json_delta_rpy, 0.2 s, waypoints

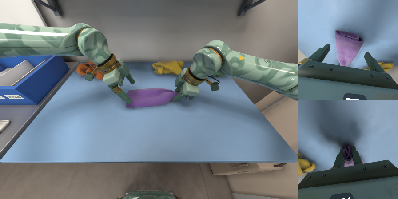R 545 -122 822, 14 26 -95, -99 9 -13, 23. L 545 79 864, 1 -42 -91, 100 0 1, 107. Base. Head 0 50. Camera 241 0 1166, 64 0 -77, 0 -100 0

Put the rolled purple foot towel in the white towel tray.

{"right": {"position": {"x": 0.1, "y": 0.1, "z": -0.3}, "grip": 0.19}, "left": {"position": {"x": 1.3, "y": -21.3, "z": -7.7}, "rotation": {"roll": 6.5, "pitch": 0.2, "yaw": 0.0}}}
